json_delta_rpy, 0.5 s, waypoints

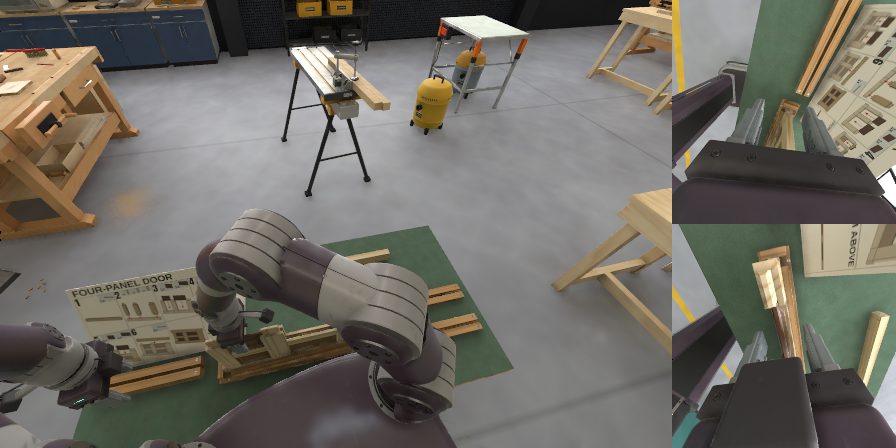R 328 97 990, 1 2 -100, 98 -20 1, 54. L 299 331 1065, -1 -1 -100, 100 -1 -1, 54. Base. Camera 14 -29 1703, 60 -27 -75, -41 -91 0

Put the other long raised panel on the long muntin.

{"right": {"position": {"x": 46.8, "y": -73.4, "z": 43.5}, "rotation": {"roll": -0.3, "pitch": 0.2, "yaw": 0.0}}, "left": {"position": {"x": -0.3, "y": -0.5, "z": 0.2}, "rotation": {"roll": 0.2, "pitch": 0.0, "yaw": 0.0}}, "base": {"forward": 0.1, "left": -0.1, "turn_left": 0.0}}
